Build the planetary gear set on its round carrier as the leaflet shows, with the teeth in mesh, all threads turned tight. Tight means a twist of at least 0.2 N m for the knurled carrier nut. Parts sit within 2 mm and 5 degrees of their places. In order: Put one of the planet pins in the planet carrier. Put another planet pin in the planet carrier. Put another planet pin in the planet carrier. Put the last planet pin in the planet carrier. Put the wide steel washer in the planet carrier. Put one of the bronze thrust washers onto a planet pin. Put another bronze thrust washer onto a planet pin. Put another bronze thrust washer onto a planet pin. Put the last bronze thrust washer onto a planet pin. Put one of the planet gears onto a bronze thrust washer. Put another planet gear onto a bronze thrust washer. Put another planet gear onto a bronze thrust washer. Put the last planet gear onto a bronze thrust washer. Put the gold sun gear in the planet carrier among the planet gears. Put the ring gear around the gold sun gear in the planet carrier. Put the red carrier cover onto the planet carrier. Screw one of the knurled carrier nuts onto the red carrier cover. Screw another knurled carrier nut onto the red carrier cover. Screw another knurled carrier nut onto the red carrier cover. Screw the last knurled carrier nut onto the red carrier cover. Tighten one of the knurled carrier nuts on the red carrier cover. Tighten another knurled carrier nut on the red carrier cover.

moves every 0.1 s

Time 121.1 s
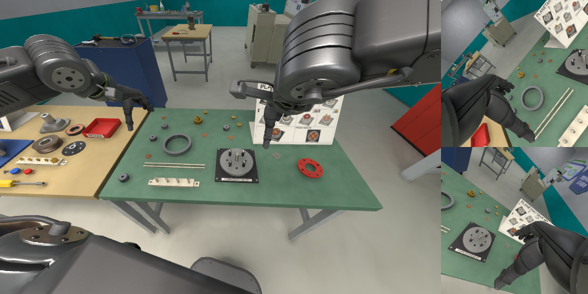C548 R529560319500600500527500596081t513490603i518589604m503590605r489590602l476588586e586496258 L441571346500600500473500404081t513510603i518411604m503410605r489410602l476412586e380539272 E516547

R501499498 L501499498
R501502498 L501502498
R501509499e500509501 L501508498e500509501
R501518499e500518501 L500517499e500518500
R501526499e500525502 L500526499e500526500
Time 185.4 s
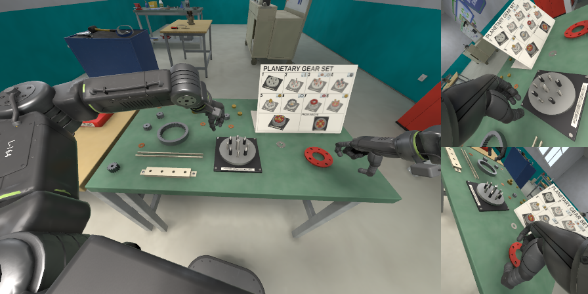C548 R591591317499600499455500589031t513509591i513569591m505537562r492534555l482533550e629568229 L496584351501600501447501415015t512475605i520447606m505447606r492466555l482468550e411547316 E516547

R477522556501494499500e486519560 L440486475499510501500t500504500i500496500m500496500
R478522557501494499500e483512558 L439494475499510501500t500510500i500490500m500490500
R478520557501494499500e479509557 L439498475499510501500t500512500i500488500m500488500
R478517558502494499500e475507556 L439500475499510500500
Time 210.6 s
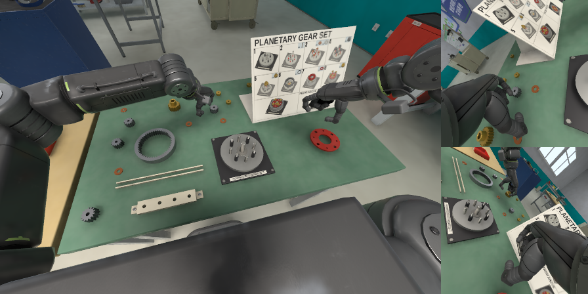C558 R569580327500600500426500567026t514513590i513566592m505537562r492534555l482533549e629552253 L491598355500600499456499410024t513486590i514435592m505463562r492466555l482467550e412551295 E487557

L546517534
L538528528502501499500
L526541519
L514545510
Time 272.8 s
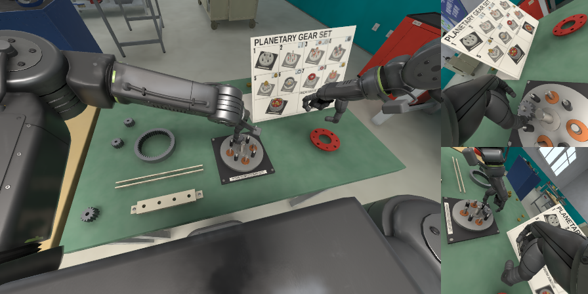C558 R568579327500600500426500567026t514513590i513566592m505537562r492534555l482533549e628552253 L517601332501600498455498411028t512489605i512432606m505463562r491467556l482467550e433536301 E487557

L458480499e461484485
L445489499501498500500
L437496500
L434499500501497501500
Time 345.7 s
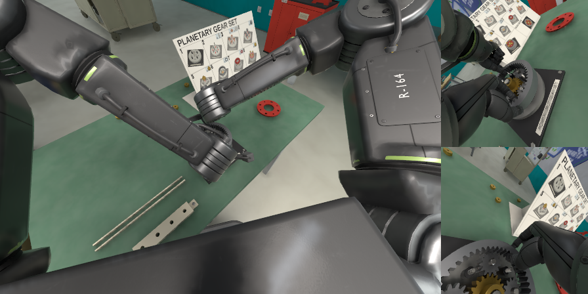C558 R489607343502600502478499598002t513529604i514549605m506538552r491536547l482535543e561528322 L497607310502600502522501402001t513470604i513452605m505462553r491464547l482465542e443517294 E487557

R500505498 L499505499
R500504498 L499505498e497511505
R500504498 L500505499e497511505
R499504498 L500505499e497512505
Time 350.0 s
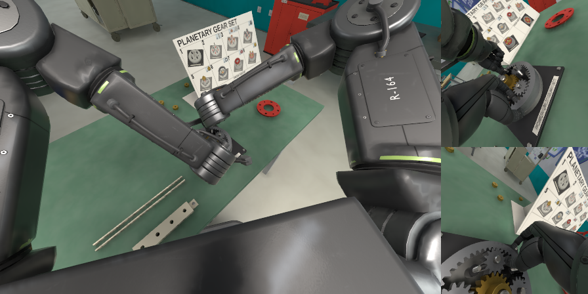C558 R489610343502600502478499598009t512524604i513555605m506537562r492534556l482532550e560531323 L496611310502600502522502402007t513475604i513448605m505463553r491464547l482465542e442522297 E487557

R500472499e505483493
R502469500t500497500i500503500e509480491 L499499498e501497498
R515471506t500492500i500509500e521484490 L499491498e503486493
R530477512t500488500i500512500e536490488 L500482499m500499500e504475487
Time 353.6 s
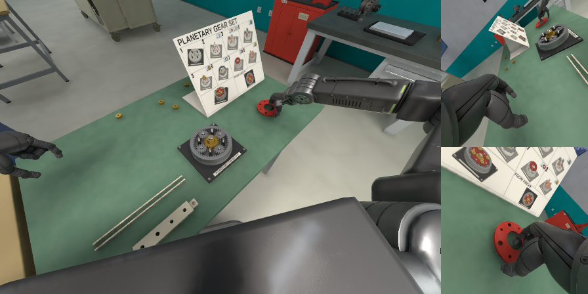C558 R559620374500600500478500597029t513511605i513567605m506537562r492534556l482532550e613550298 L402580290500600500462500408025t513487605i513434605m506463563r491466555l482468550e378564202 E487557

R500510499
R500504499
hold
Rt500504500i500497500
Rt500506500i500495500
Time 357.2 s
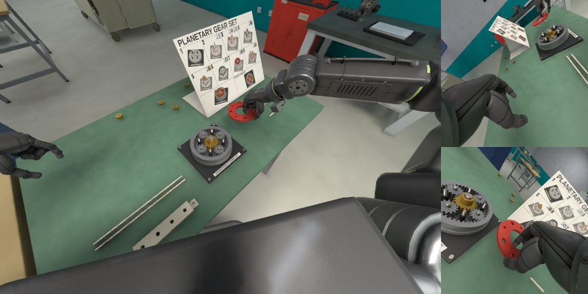C558 R527599347500600500420500560014t513521604i512557605m506538552r492535547l482535543e612543298 L402580290500600500462500408025t513487605i513434605m506463563r491466555l482468550e378564201 E487557

R465499469499478500500
R464499469499478501500
R464500469499478501500e482493518
R464500469500478501500e479492519
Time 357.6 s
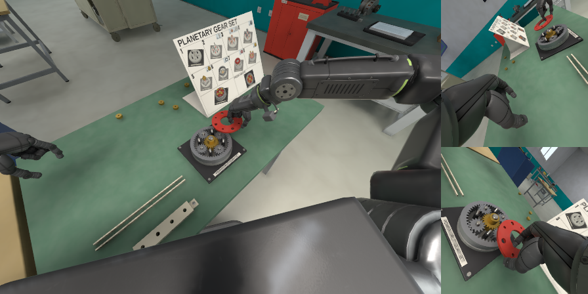C558 R514599336501600500407501537014t513521604i512557605m506538552r492535547l482535543e607541304 L402581290500600500462500408025t513487605i513434605m506463563r491466555l482468550e378564201 E487557

R465500469500478501500e476493520
R467501470500479501500e477495519
R475507477500484501500
R484513485500490500500
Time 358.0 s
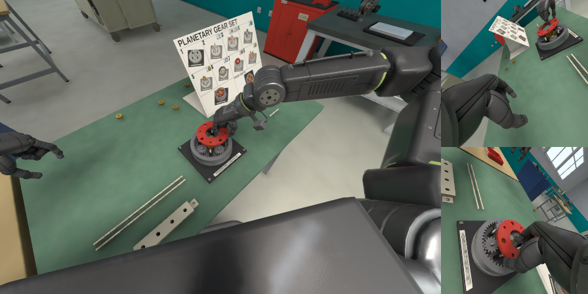C558 R504601327500600500401500515014t513521604i512557605m506538552r492535547l482535543e599539311 L403581290500600500462500408025t513487605i513434605m506463563r491466555l482468550e378564201 E487557

R493512493500495501500
hold
Rt500518495r499501499
hold
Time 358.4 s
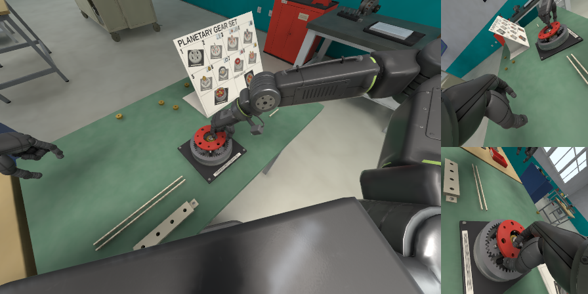C558 R502603326500600500401500512014t513521604i512557605m506538552r492536547l482535543e597540312 L402581290500600500462500408025t513487605i513434605m506463563r491466555l482468550e378564201 E487557

hold
hold
hold
hold
R502499499
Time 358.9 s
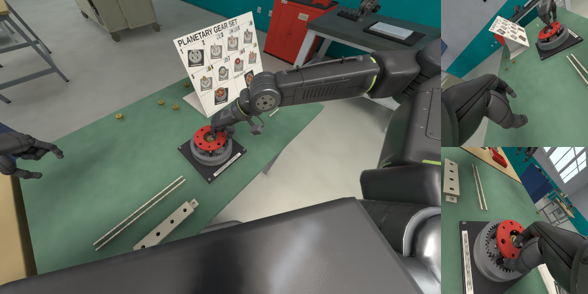C558 R502603326500600500401500512014t512521604i513557605m506538552r491536547l482535543e597540312 L402581290500600500462500408025t513487605i513434605m506463563r491466555l482468550e378564201 E487557

hold
Rt503519495
R501499499500500500500
hold
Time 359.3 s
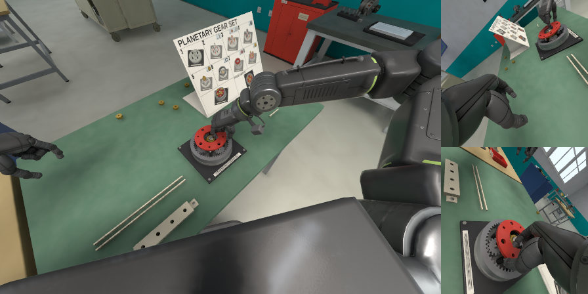C558 R503603326500600500401500512014t513521604i513557605m506538552r491536547l482535543e597541312 L402581290500600500462500408025t513487605i513434605m506463563r491466555l482468550e378564201 E487557

hold
R501501499502500502500
R502502498504499504500
R502501497504499504500
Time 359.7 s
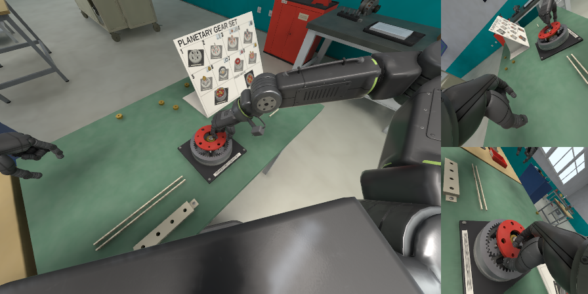C558 R503604326498600502401498512014t513521605i512557605m506538552r491536547l482535543e598541311 L403581290500600500462500408025t513487605i513434605m506463563r491466555l482468550e378564201 E487557

hold
hold
hold
R501500499
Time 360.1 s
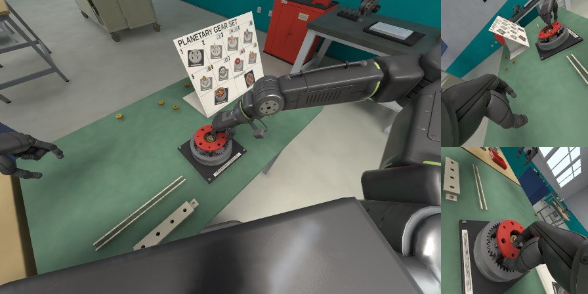C558 R503604326496600504401496511014t513521605i513557605m506538552r491536547l482535543e599542311 L402581290500600500462500408025t513487605i513434605m506463563r491466555l482468550e378564201 E487557

R501501499501499500500
R501503499
R501504499501499500500
R501504499
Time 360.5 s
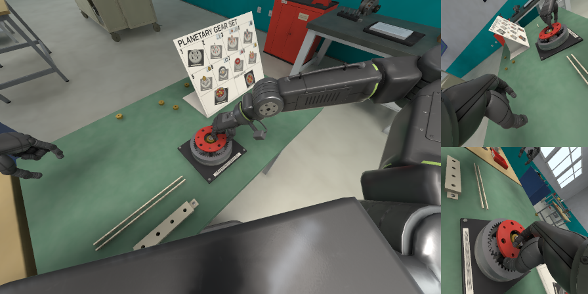C558 R503605325496600505401496510014t513521605i513557605m506538552r491536547l482535543e599542311 L402581290500600500462500408025t513487605i513434605m506463563r491466555l482468550e378564201 E487557

hold
R501501499
hold
hold
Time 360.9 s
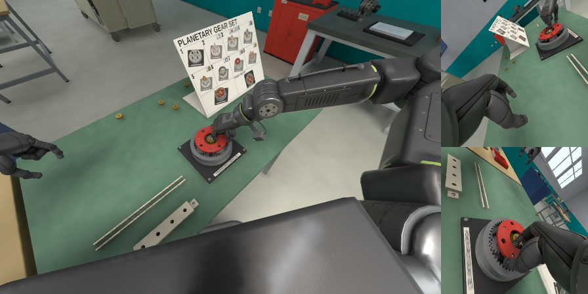C558 R503606325496600505401496510014t513521605i513557605m506538552r491536547l482535543e599543311 L402581290500600500462500408025t513487605i513434605m506463563r491466555l482468550e378564201 E487557

hold
hold
Rt500514496i502485496
Rt500505499i501495499
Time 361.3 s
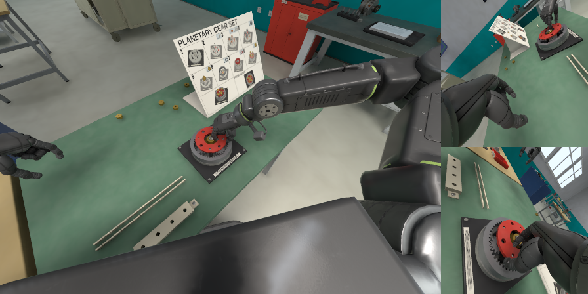C558 R503606325496600505401496510014t513521604i512558605m506538552r491536547l482535543e599543311 L402581290500600500462500408025t513487605i513434605m506463563r491466555l482468550e378564201 E487557

Rt500499500i500501500
Rt500499500i500501500
Rt500498500i500502500
Rt500498500i500503500
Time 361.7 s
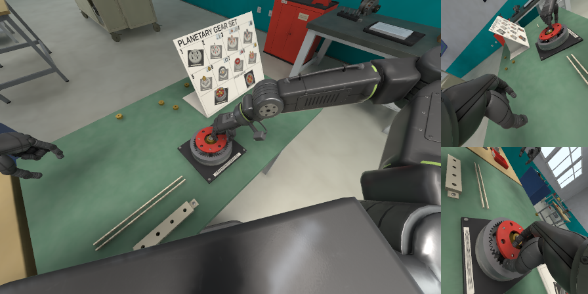C558 R503606325496600505401496510017t513518605i512559605m506538552r491536547l482535543e599543311 L402581290500600500462500408025t513487605i513434605m506463563r491466555l482468550e378564201 E487557

Rt500497500i500504500
Ri500505500
hold
Ri500506500
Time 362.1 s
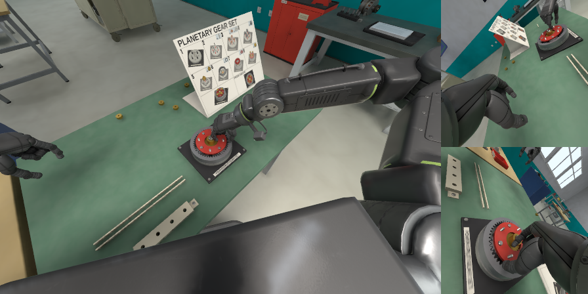C558 R503606326496600505401496510020t513516605i513559605m506538552r491536547l482535543e599543311 L402581290500600500462500408025t513487605i513434605m506463563r491466555l482468550e378564201 E487557

R500499500i500506500
R500494500i500507501
R500488499
R499483499i499507501
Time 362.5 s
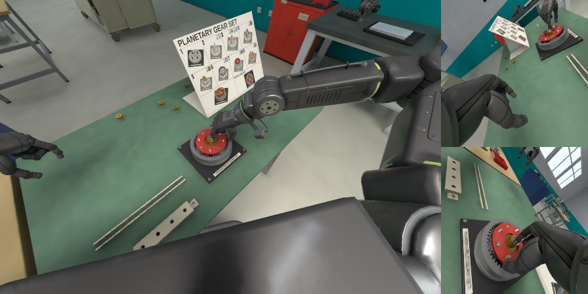C558 R503603326496600505401496510023t513516605i513565606m506538552r491536547l482535543e599542311 L402581290500600500462500408025t513487605i513434605m506463563r491466555l482468550e378564201 E487557

R500483499
Ri500498500m500499504r500500501l500500501
R501494499t500501500i500496500m500498506r500498505l500498505
Rm500498506r500499504l500499503
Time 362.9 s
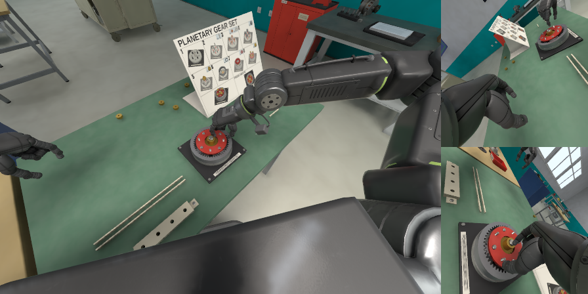C558 R503599326496600505401496510022t513516605i512564606m506536557r491535549l481534545e600540310 L402581290500600500462500408025t513487605i513434605m506463563r491466555l482468550e378564201 E487557

Rm499500505r500498506l501499505
Ri500499500m499501504
R501498499t500498500i500502500r500499504l501499503 L501499500
R501489499t500497500i500503500m500500502l500500501 L505500507500499500500
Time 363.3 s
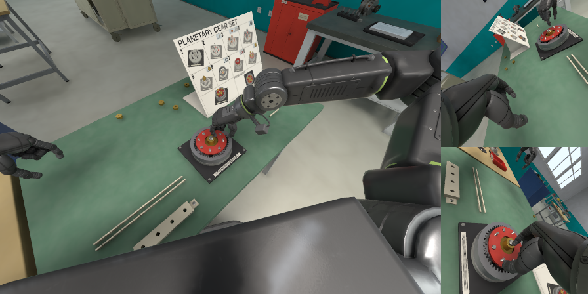C558 R503599326496600505401496510022t513516605i512564606m505537561r491533554l482533549e600540310 L403581290500600500462500408025t513487605i513434605m506463563r491466555l482468550e378564201 E487557

R502477499t500497500l500500501e503489495 L510500517500498500500
R507462500500501500500l500500501e508483489 L517502531500496501500
R515452500500504500500 L522504543500494501500
R532456500499509499500 L527508550500493501500
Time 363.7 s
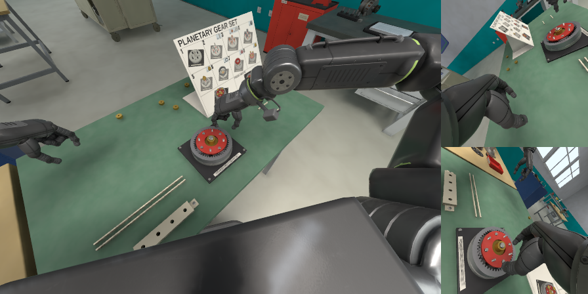C558 R506586326496600505401496513025t512513605i512566606m505536562r491533555l482533550e602536307 L408582302500600499467499406025t513487605i513434605m506463563r491466555l482468550e375557211 E487557

R549468500497514499500 L529511553501493500500
R562482500497517498500 L530513554501493500500
R567492500496518498500 L530514555502492500500e503470562
R568498500497519498500 L529516554502492500500e509473564
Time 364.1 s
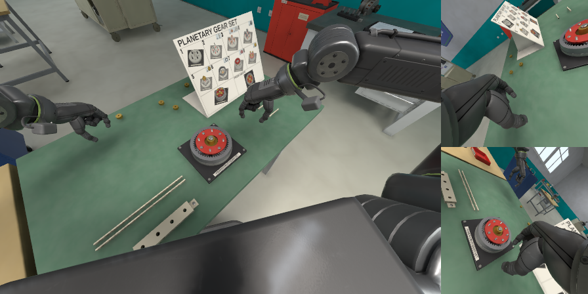C558 R527579326498600502405498532025t512513605i512566606m505536562r491533555l482533550e616540291 L418587321500600499475499403025t513487605i513434605m506463563r491466555l482468550e373546232 E487557

R568500501497519498500 L528517554502492500500e514477564
R568501500498519499500 L528518554501493500500
R568501500498519499500 L528517554501493500500
R567500500499519499500 L528517554501493500500
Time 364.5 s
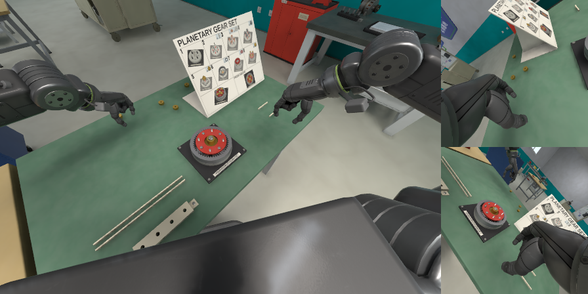C558 R550579326499600500415499553025t512513605i512566606m505536562r491533555l482533550e626554272 L427593340500600498484498401025t513487605i513434605m506463563r491466555l482468550e379539254 E487557

R564500500499518499500 L528516554502492500500
R551502499500515499500 L528514555502492500500e535499557
R537504499500511499500 L528511556502492500500e539500554
R520504499 L528508556502492500500
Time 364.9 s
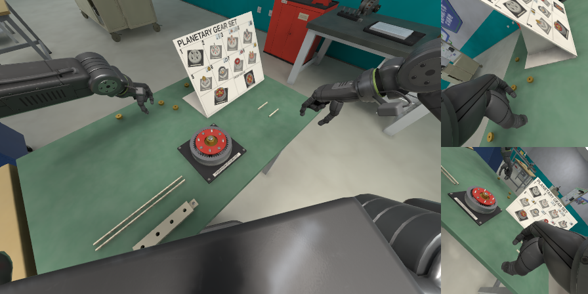C558 R567580327499600501425499567025t512513605i512566606m505536562r491533555l482533550e628563258 L437598360500600498493498400025t513487605i513434605m506463563r491466555l482468550e390538275 E487557

R509502499 L528507556501492500500
L528509555501493500500
L526514552502493500500
L520527540502494501500
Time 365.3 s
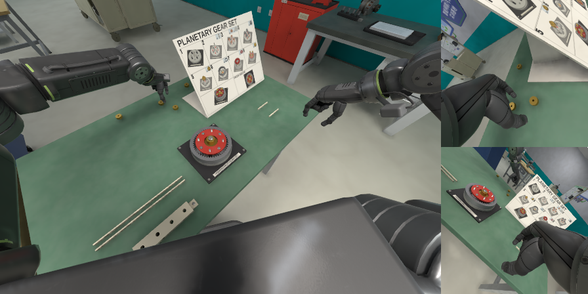C558 R569581326500600500426499567025t512513605i512566606m505536562r491533555l482533550e628564256 L447602379500600498502498400025t513487605i513434605m506463563r491466555l482468550e407542291 E487557

L513538526e534525524
L506539513e521523514
L502532505502499500500e511518507
R499499499 L499519501e505510503
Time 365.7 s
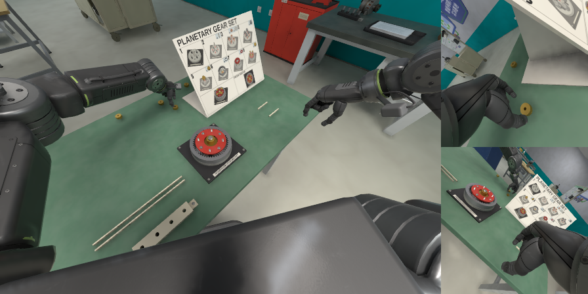C558 R569580326500600500426500567025t512513605i512566606m505536562r491533555l482533550e628564256 L449615384500600499504499400025t513487605i513434605m506463563r491466555l482468550e415549297 E487557

Le502505501
L499501499
hold
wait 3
R498499498
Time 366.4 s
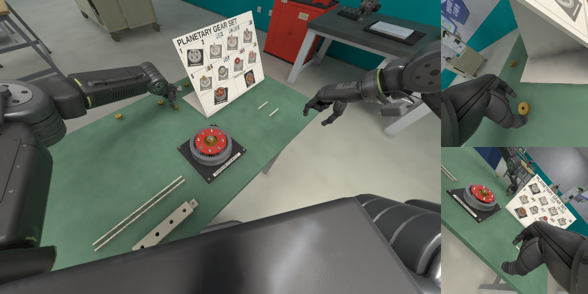C558 R569580327500600500426499567025t512513605i512566606m505536562r491533555l482533550e628564256 L449616384500600500505500400025t513487605i513434605m506463563r491466555l482468550e416550297 E487557

hold
L499499498
hold
hold
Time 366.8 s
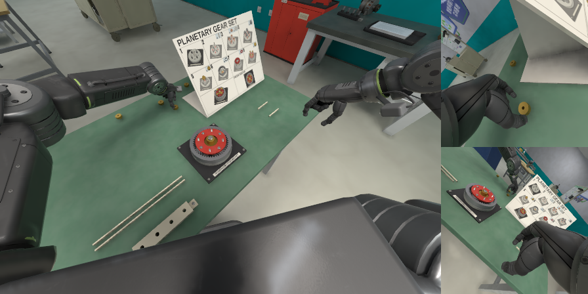C558 R568580326500600500426499567025t512513605i512566606m505536562r491533555l482533550e628564256 L449616384500600500505500400025t513487605i513434605m506463563r491466555l482468550e416550297 E487557

R499499499
hold
L499502499
L499508499
L500512498
L500514498
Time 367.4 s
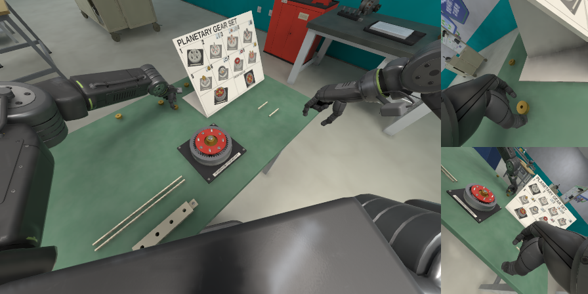C558 R568580326500600500426499567025t512513605i512566606m505536562r491533555l482533550e628563256 L449618384500600500505500400025t513487605i513434605m506463563r491466555l482468550e416552297 E487557

L500512498
L499507499
hold
hold
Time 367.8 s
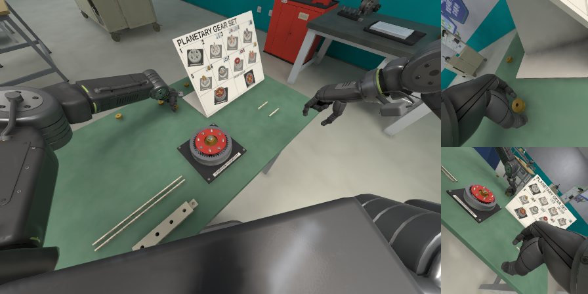C558 R568580326500600500426499567025t512513605i512566606m505536562r491533555l482533550e628563256 L449621384500600500505500400025t513487605i513434605m506463563r491466555l482468550e416554297 E487557

Lt500494500i500505500
hold
Lt500494500i500505500
Lt500495500i500505500
Lt500496500i500505500
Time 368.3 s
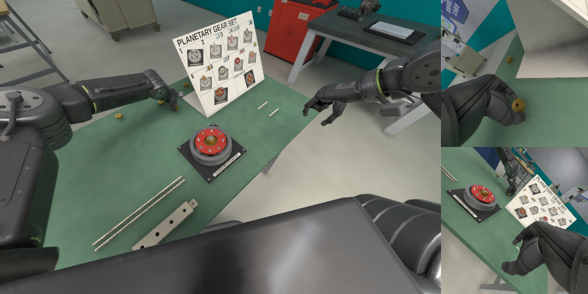C558 R568580326500600500426499567025t512513605i512566606m505536562r491533555l482533550e628563256 L449621384500600500505500400016t513480605i513440605m506463563r491466555l482468550e416554297 E487557

Lt500496500i500505500
Lt500495500i500505500
Lt500496499i500504499m500500499
Lt501491497i502509497m500500497r500500498l500499499
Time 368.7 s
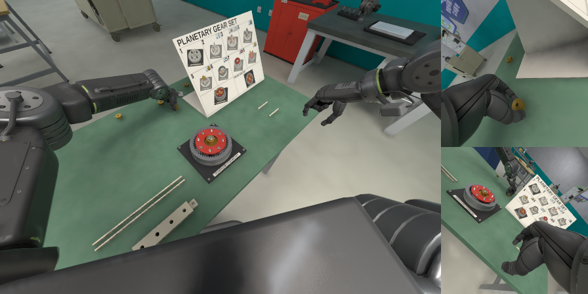C558 R568580326500600500426499567025t512513605i512566606m505536562r491533555l482533550e628563256 L449621384500600500505500400012t513478605i512443606m506463563r491466555l482468550e416554297 E487557

Lt501485495i502515495l500500498
Lm500500497r500500497l501500498
Lm500500497l501500498
Lr500500498l501500498
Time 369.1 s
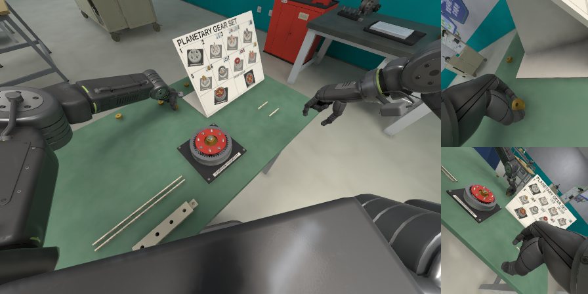C558 R568580326500600500426499567025t512513605i512566606m505536562r491533555l482533550e628563256 L449621384500600500505500400011t513477604i512444605m506463559r492466553l483467548e416554297 E487557

Lm500500497r500500498l500500498
Lr500500498l500500498
hold
L500494499m500500498r500500498l500500498
L500485499
